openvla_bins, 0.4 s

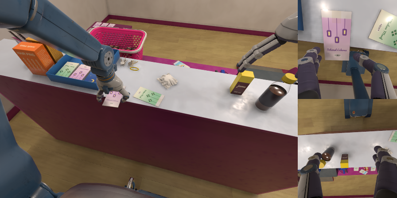R 337 -82 408, 0 63 78, -97 -19 16, 126, tips 0 -75 146, 12 74 147, -12 74 147. L -134 2 618, 5 53 85, 98 12 -13, 80, tips 0 23 144, 12 -74 147, -12 -74 146. Camera 510, 0 -63 -78

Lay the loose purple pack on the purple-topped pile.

128 128 128 128 128 128 255 128 128 128 128 128 128 128 128 128 128 137 139 128 128 128 161 128 128 128 128 128 128 128 128 128
